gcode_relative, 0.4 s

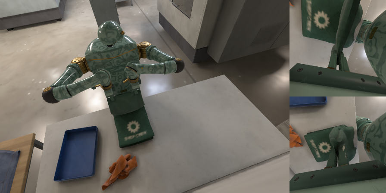R 307 -89 1102, 1 0 -100, -100 0 -1, 7. L 309 84 1104, 1 -1 -100, -100 0 -1, 8. Base. Camera 938 10 1853, -60 13 -79, 30 95 -7

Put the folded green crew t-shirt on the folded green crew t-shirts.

T1 G91 G1 X7.1 Y0.1 Z-6.5 A0.0 B0.0 C0.0 S6.0
T2 G91 G1 X6.9 Y0.2 Z-6.5 A0.0 B0.0 C0.0 S7.3
